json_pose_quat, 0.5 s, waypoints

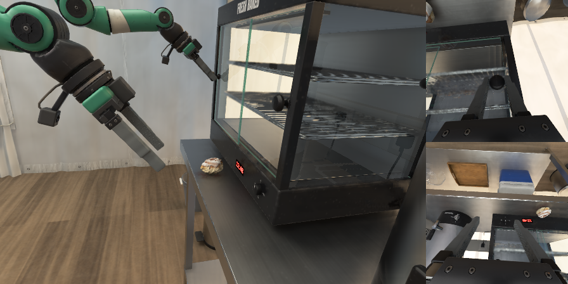R 322 -215 1062, 64 -3 -77, 5 100 0, 80. L 539 257 1150, 72 0 -69, 0 100 0, 34. Camera 304 -628 1237, 26 90 -35, 96 -25 7
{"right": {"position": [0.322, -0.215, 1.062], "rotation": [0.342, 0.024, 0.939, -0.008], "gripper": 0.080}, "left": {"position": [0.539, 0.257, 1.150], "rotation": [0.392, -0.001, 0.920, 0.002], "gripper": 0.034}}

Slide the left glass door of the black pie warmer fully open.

{"right": {"position": [0.322, -0.216, 1.062]}, "left": {"position": [0.542, 0.115, 1.149], "rotation": [0.393, 0.000, 0.919, -0.001], "gripper": 0.022}}
